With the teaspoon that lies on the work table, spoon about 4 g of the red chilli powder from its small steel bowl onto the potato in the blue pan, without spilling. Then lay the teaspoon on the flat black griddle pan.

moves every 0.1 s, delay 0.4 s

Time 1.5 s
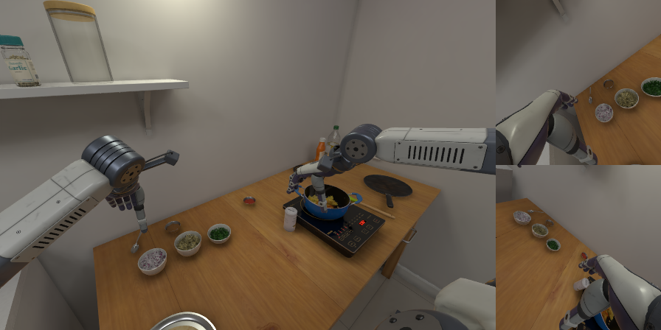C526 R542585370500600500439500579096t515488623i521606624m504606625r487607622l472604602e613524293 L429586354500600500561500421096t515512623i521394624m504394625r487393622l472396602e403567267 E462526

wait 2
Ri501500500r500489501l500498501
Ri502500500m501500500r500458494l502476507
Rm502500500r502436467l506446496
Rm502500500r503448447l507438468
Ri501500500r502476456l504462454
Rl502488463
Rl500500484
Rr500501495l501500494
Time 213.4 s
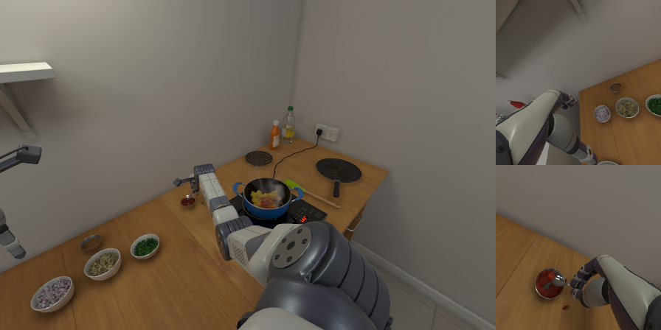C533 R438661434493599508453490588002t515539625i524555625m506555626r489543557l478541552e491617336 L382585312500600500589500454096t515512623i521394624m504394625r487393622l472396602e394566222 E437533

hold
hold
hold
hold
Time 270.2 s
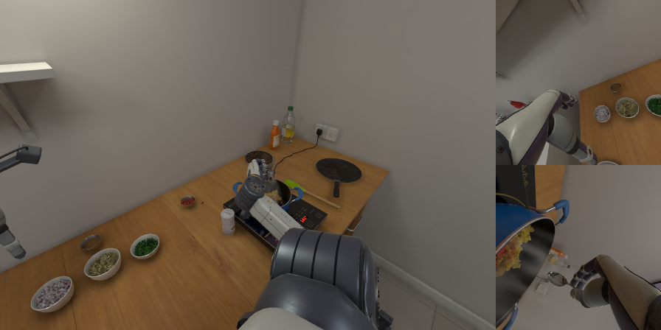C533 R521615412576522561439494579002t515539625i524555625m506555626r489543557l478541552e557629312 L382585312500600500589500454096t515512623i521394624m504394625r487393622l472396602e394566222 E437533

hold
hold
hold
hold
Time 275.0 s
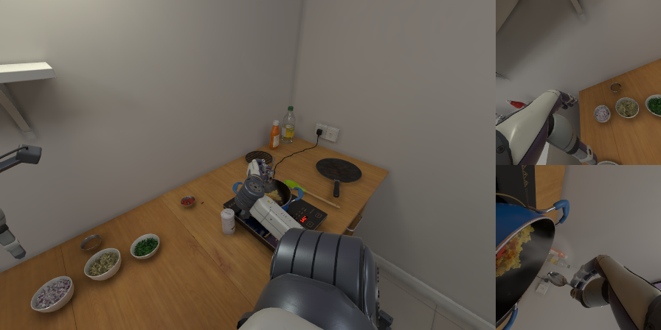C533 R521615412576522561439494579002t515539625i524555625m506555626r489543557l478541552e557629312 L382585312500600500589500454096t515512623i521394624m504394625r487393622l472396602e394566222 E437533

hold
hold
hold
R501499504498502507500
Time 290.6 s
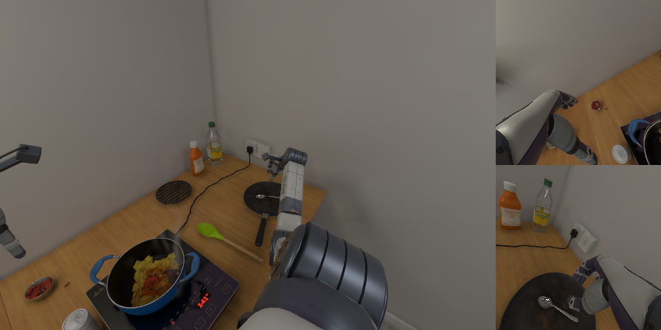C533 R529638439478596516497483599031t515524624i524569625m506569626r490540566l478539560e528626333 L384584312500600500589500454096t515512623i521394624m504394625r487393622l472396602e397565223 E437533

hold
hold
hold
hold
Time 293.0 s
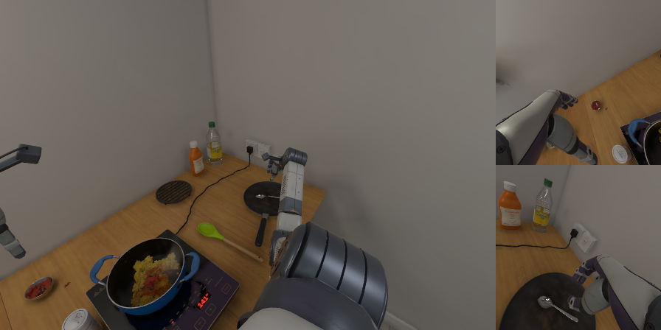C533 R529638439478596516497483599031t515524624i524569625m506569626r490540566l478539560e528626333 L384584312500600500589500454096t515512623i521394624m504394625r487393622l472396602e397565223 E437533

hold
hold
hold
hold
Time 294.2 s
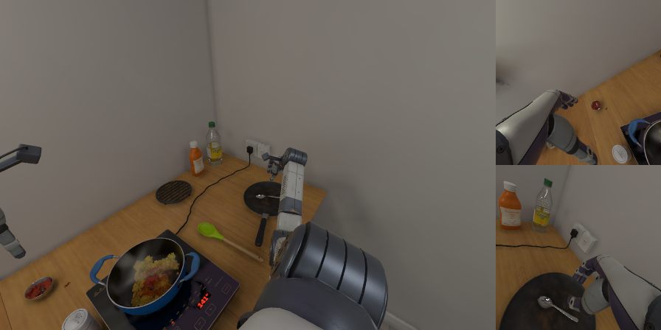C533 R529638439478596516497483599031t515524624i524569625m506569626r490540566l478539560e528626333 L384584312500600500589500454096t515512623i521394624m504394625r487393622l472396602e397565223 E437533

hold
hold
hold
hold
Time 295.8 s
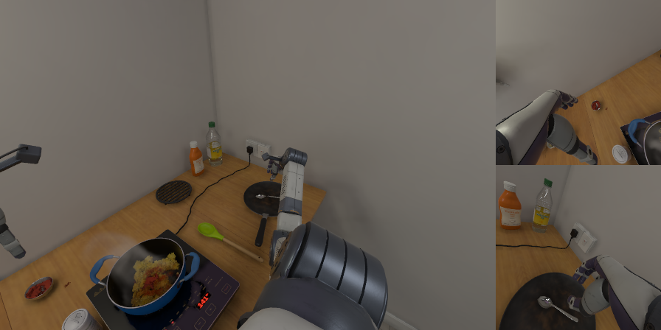C533 R529638439478596516497483599031t515524624i524569625m506569626r490540566l478539560e528626333 L384584312500600500589500454096t515512623i521394624m504394625r487393622l472396602e397565223 E437533

hold
hold
hold
hold
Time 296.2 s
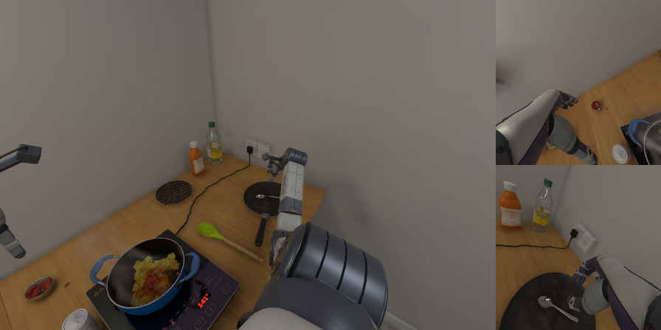C533 R529638439478596516497483599031t515524624i524569625m506569626r490540566l478539560e528626333 L384584312500600500589500454096t515512623i521394624m504394625r487393622l472396602e397565223 E437533

hold
hold
hold
hold
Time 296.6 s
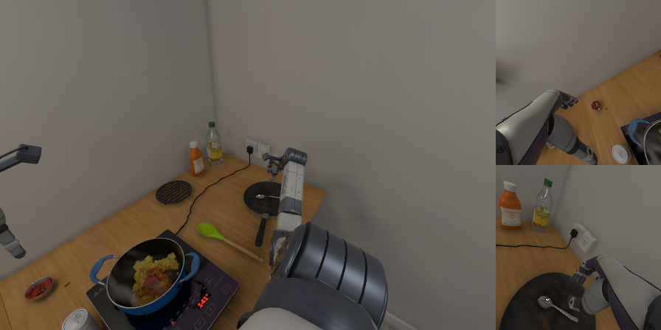C533 R529638439478596516497483599031t515524624i524569625m506569626r490540566l478539560e528626333 L384584312500600500589500454096t515512623i521394624m504394625r487393622l472396602e397565223 E437533

hold
hold
hold
hold
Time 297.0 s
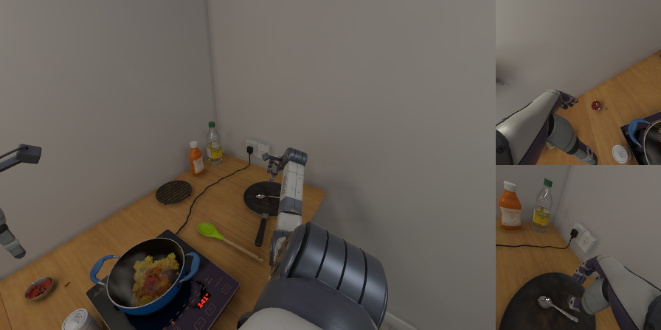C533 R529638439478596516497483599031t515524624i524569625m506569626r490540566l478539560e528626333 L384584312500600500589500454096t515512623i521394624m504394625r487393622l472396602e397565223 E437533

hold
hold
hold
hold
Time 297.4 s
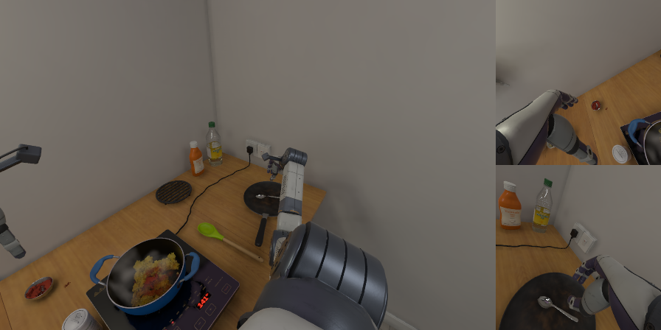C533 R529638439478596516497483599031t515524624i524569625m506569626r490540566l478539560e528626333 L384584312500600500589500454096t515512623i521394624m504394625r487393622l472396602e397565223 E437533

hold
hold
hold
hold
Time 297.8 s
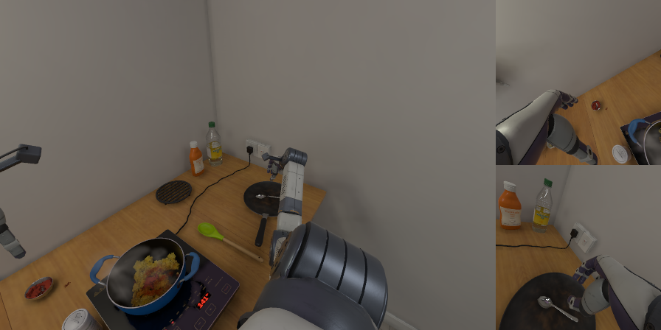C533 R529638439478596516497483599031t515524624i524569625m506569626r490540566l478539560e528626333 L384584312500600500589500454096t515512623i521394624m504394625r487393622l472396602e397565223 E437533

hold
hold
hold
hold
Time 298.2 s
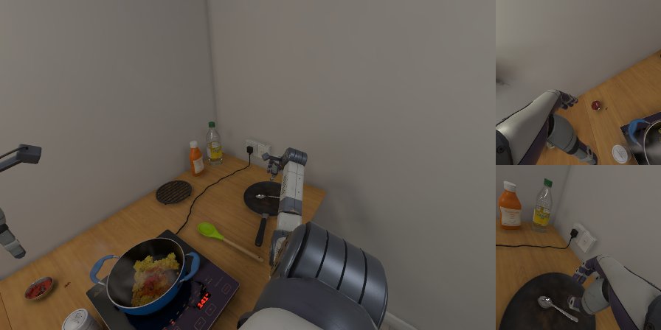C533 R529638439478596516497483599031t515524624i524569625m506569626r490540566l478539560e528626333 L384584312500600500589500454096t515512623i521394624m504394625r487393622l472396602e397565223 E437533

hold
hold
hold
hold
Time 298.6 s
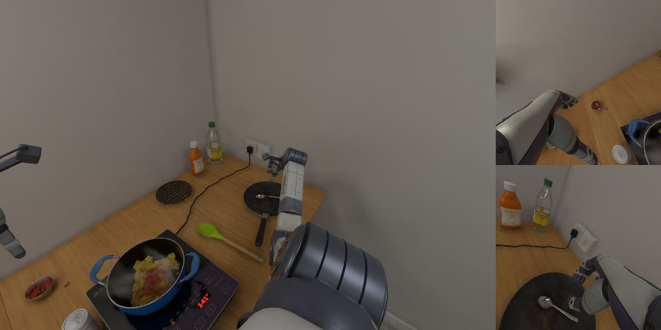C533 R529638439478596516497483599031t515524624i524569625m506569626r490540566l478539560e528626333 L384584312500600500589500454096t515512623i521394624m504394625r487393622l472396602e397565223 E437533

hold
hold
hold
hold
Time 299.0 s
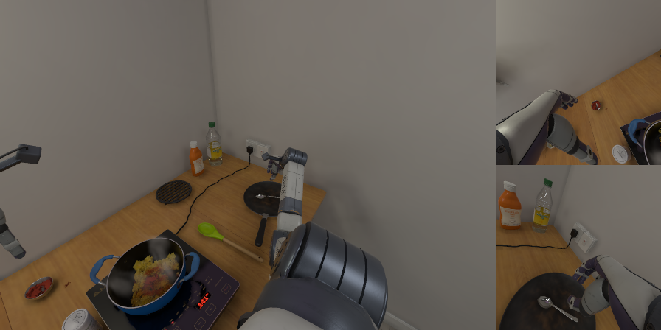C533 R529638439478596516497483599031t515524624i524569625m506569626r490540566l478539560e528626333 L384584312500600500589500454096t515512623i521394624m504394625r487393622l472396602e397565223 E437533

hold
hold
hold
hold
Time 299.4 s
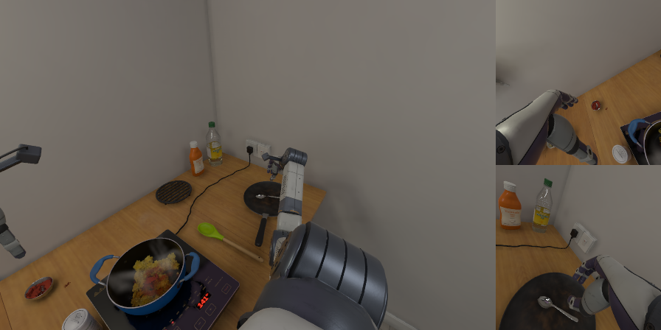C533 R529638439478596516497483599031t515524624i524569625m506569626r490540566l478539560e528626333 L384584312500600500589500454096t515512623i521394624m504394625r487393622l472396602e397565223 E437533

hold
hold
hold
hold
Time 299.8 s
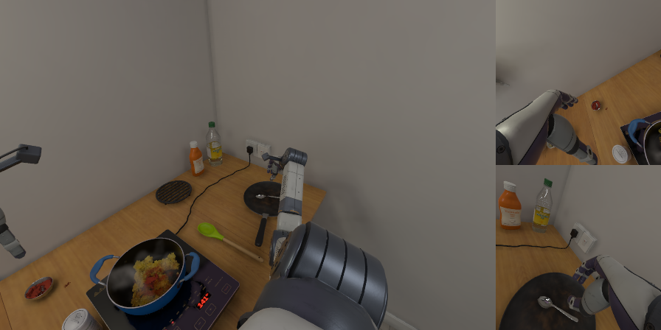C533 R529638439478596516497483599031t515524624i524569625m506569626r490540566l478539560e528626333 L384584312500600500589500454096t515512623i521394624m504394625r487393622l472396602e397565223 E437533

hold
hold
hold
hold
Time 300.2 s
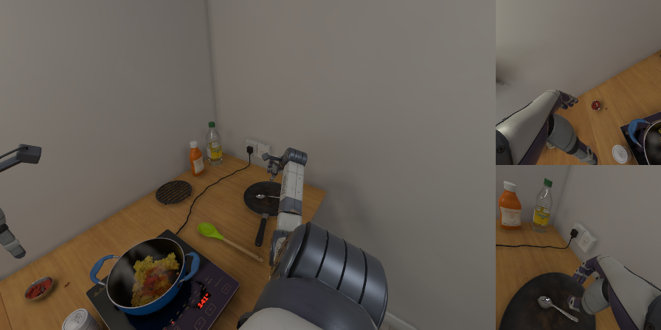C533 R529638439478596516497483599031t515524624i524569625m506569626r490540566l478539560e528626333 L384584312500600500589500454096t515512623i521394624m504394625r487393622l472396602e397565223 E437533

done
